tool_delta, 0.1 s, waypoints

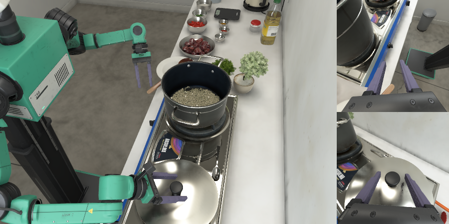R 3 812 432, 77 57 29, 35 0 -94, 70. L -129 826 937, 9 78 -62, -99 0 -15, 40. Camera 988, -2 73 68, 100 3 0

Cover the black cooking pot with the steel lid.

R499500502500500500500 L500501501500500502500
